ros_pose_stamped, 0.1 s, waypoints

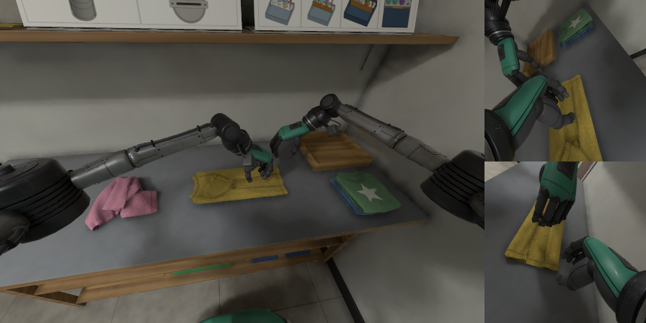R 593 -248 889, 1 4 -100, 23 97 4, 35, tips 15 22 124, 21 72 125, 4 72 125, -12 72 122, -28 74 109. L 495 -124 885, -1 4 -100, -24 97 4, 35, tips 15 -22 124, 21 -72 125, 4 -72 125, -13 -72 122, -28 -74 109. Base. Head -9 34. Camera 151 -13 1283, 73 -12 -68, -15 -99 2
right_pose: {position: {x: 0.5933, y: -0.2480, z: 0.8888}, orientation: {x: 0.115, y: 0.993, z: 0.021, w: 0.002}}
right_gripper: {position: 0.0352}
right_thumb: {thumb_x: 0.0149, thumb_y: 0.0216, thumb_z: 0.1242}
right_index: {index_x: 0.0209, index_y: 0.0719, index_z: 0.1254}
right_middle: {middle_x: 0.0041, middle_y: 0.0716, middle_z: 0.1251}
right_ring: {ring_x: -0.0124, ring_y: 0.0724, ring_z: 0.1215}
right_little: {little_x: -0.0277, little_y: 0.0743, little_z: 0.1091}
left_pose: {position: {x: 0.4952, y: -0.1239, z: 0.8854}, orientation: {x: 0.121, y: -0.992, z: -0.021, w: 0.001}}
left_gripper: {position: 0.0353}
left_thumb: {thumb_x: 0.0148, thumb_y: -0.0216, thumb_z: 0.1242}
left_index: {index_x: 0.0206, index_y: -0.0721, index_z: 0.1251}
left_middle: {middle_x: 0.0041, middle_y: -0.0717, middle_z: 0.1251}
left_ring: {ring_x: -0.0125, ring_y: -0.0722, ring_z: 0.1218}
left_little: {little_x: -0.0275, little_y: -0.0743, little_z: 0.1094}
base: {forward: 0.0000, left: 0.0000, turn_left: 0.000}
head: {pan: -0.151, tilt: 0.600}

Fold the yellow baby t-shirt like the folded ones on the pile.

right_pose: {position: {x: 0.5934, y: -0.2461, z: 0.8872}, orientation: {x: 0.094, y: 0.995, z: 0.019, w: 0.001}}
right_gripper: {position: 0.0354}
right_thumb: {thumb_x: 0.0150, thumb_y: 0.0214, thumb_z: 0.1242}
right_index: {index_x: 0.0209, index_y: 0.0724, index_z: 0.1253}
right_middle: {middle_x: 0.0041, middle_y: 0.0717, middle_z: 0.1250}
right_little: {little_x: -0.0276, little_y: 0.0742, little_z: 0.1091}
left_pose: {position: {x: 0.4936, y: -0.1367, z: 0.8847}, orientation: {x: 0.134, y: -0.991, z: -0.020, w: 0.000}}
left_gripper: {position: 0.0350}
left_thumb: {thumb_x: 0.0150, thumb_y: -0.0217, thumb_z: 0.1239}
left_index: {index_x: 0.0206, index_y: -0.0722, index_z: 0.1250}
left_middle: {middle_x: 0.0041, middle_y: -0.0718, middle_z: 0.1251}
left_little: {little_x: -0.0275, little_y: -0.0749, little_z: 0.1093}
base: {forward: 0.0002, left: -0.0005, turn_left: -0.001}
head: {pan: -0.154, tilt: 0.600}
